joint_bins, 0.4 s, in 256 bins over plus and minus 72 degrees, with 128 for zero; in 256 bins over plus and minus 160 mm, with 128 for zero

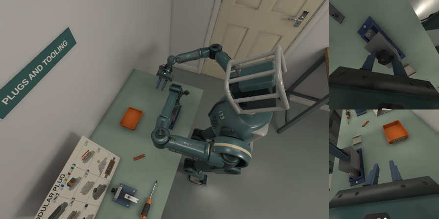R joints 73 57 -84 87 -48 53 -72, 520 -182 115, 13 80 -59, 99 -17 0, 29. L joints 86 5 -91 95 -94 90 -59, 379 -62 102, 0 0 -100, -52 86 0, 44. Torso joints 383. Base. Camera 257 521 1096, 15 -48 -86, -94 -33 2

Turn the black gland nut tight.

128 128 128 128 128 128 128 68 125 128 131 128 125 131 209 102 127 128 128 128
